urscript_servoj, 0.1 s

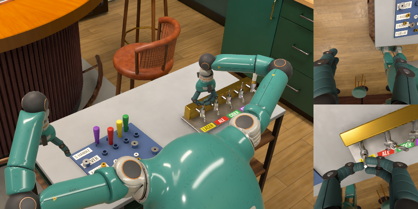R joints 113 92 -91 110 -81 81 -40, 470 -358 120, 1 -7 -100, -16 -98 6, 0, tips 0 -11 130, 12 7 132, -12 6 130. L joints 133 124 -75 123 -58 116 -56, 276 421 307, -1 -1 -100, 0 -100 1, 126, tips 0 75 145, 12 -74 147, -12 -74 147. Torso joints 414. Base. Camera -745 634 1335, 67 -41 -62, -50 -87 4
servoj([1.9745, 1.5993, -1.5958, 1.9121, -1.4152, 1.4184, -0.6930]) # right
rq_move(254) # right
set_thumb([0.000, -0.011, 0.130]) # right
set_index([0.012, 0.007, 0.132]) # right
set_middle([-0.012, 0.006, 0.130]) # right
servoj([2.3267, 2.1694, -1.3049, 2.1396, -1.0121, 2.0162, -0.9777]) # left
rq_move(0) # left
set_thumb([0.000, 0.075, 0.145]) # left
set_index([0.012, -0.074, 0.147]) # left
set_middle([-0.012, -0.074, 0.147]) # left
set_torso([0.414])
set_base([0.000, 0.000, 0.0000])

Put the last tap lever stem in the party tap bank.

servoj([1.9624, 1.5971, -1.5987, 1.9151, -1.4237, 1.4042, -0.6899]) # right
rq_move(255) # right
set_thumb([0.000, -0.010, 0.130]) # right
set_index([0.012, 0.004, 0.130]) # right
